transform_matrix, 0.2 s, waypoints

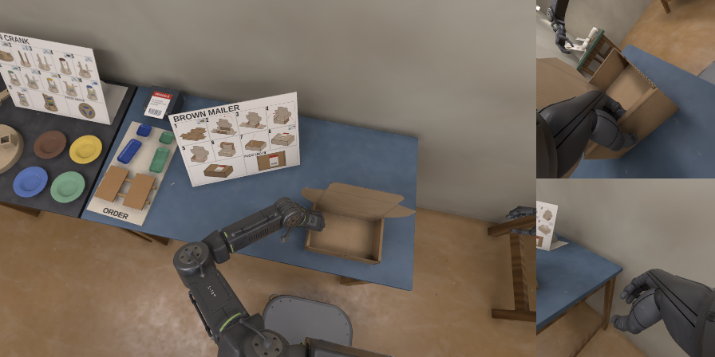R 547 -461 191, -7 50 -86, 97 25 7, 28, tips 13 19 104, 18 60 105, 4 60 105, -10 60 103, -23 62 92. L 444 121 49, 13 1 -99, -4 100 0, 16, tips 13 -24 105, 17 -52 106, 4 -54 106, -11 -52 103, -23 -55 92. Base. Camera 191 230 1098, 35 7 -93, 21 -98 1
right matrix: -0.248 0.967 -0.066 0.547 0.829 0.247 0.502 -0.461 0.501 0.070 -0.862 0.191; gripper: 0.028; thumb: 0.013 0.019 0.104; index: 0.018 0.060 0.105; middle: 0.004 0.060 0.105; ring: -0.010 0.060 0.103; little: -0.023 0.062 0.092
left matrix: -0.990 -0.041 0.134 0.444 -0.040 0.999 0.010 0.121 -0.134 0.005 -0.991 0.049; gripper: 0.016; thumb: 0.013 -0.024 0.105; index: 0.017 -0.052 0.106; middle: 0.004 -0.054 0.106; ring: -0.011 -0.052 0.103; little: -0.023 -0.055 0.092
base: 0.000 0.000 0.000

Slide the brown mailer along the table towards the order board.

right matrix: -0.248 0.967 -0.066 0.547 0.829 0.247 0.502 -0.461 0.502 0.070 -0.862 0.191; thumb: 0.013 0.020 0.105; middle: 0.003 0.060 0.105
left gripper: 0.006; thumb: 0.013 -0.029 0.105; index: 0.017 -0.045 0.106; middle: 0.004 -0.048 0.106; ring: -0.011 -0.046 0.103; little: -0.023 -0.050 0.092
